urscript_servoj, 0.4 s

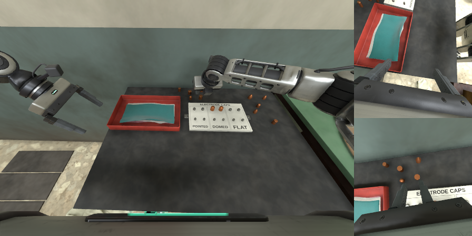R joints 78 32 -90 91 52 -68 62, 576 -121 80, 51 3 -86, 7 -100 0, 31. L joints 91 83 -96 107 122 -73 -76, 369 295 145, -3 -57 -82, -100 6 0, 109. Torso joints 392. Base. Head 0 52. Camera 115 0 458, 61 0 -79, 0 -100 0
servoj([1.3630, 0.5641, -1.5670, 1.5933, 0.9157, -1.1845, 1.0830]) # right
rq_move(184) # right
servoj([1.5838, 1.4459, -1.6838, 1.8743, 2.1300, -1.2816, -1.3199]) # left
rq_move(3) # left
set_torso([0.392])
set_base([0.000, 0.000, 0.0000])
set_head([-0.0015, 0.9092])

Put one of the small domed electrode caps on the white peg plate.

servoj([1.3285, 0.3947, -1.5655, 1.3759, 0.9079, -1.1214, 1.0181]) # right
servoj([1.5821, 1.4460, -1.6849, 1.8738, 2.1303, -1.2790, -1.3222]) # left
set_torso([0.394])
set_head([-0.0024, 0.9069])
